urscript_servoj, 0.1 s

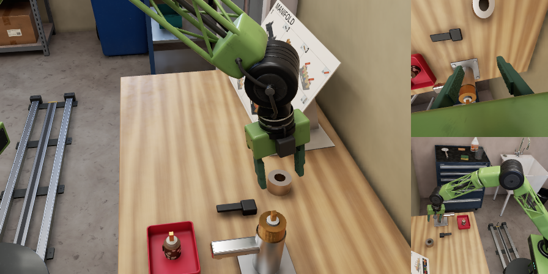R joints 2 40 87 2 44 62, 972 -29 1029, 17 2 -99, 89 42 16, 70. Torso joints 621. Camera 908 -646 1616, -11 77 -63, 99 15 0
servoj([0.0374, 0.6897, 1.5213, 0.0329, 0.7612, 1.0756])
rq_move(83)
set_torso([0.621])

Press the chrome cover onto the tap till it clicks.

servoj([0.0054, 0.6898, 1.5663, 0.0344, 0.6588, 0.7752])
